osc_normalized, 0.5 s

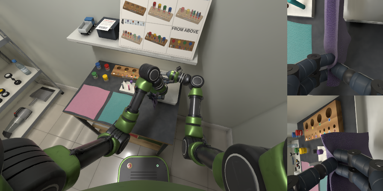R 645 -117 163, 48 59 -65, -19 -65 -74, 0, tips 0 -5 141, 12 6 144, -12 6 144. L 486 -69 162, 14 11 -98, -28 -95 -14, 0, tips 0 3 140, 12 -9 144, -12 -8 144. Base. Head 0 57. Camera 103 -1 787, 54 0 -84, 0 -100 0

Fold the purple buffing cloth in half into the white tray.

[0.319, -0.061, -0.002, 0.025, -0.032, -0.025, 1.00, 0.000, 0.000, 0.000, 0.000, 0.000, 0.000, 0.000, 0.000, 0.000, 0.317, -0.066, 0.009, 0.015, -0.087, -0.009, 1.00, 0.000, 0.000, 0.000, 0.000, 0.000, 0.000, 0.000, 0.000, 0.000, 0.000, 0.000, 0.000, 0.000, 0.000]
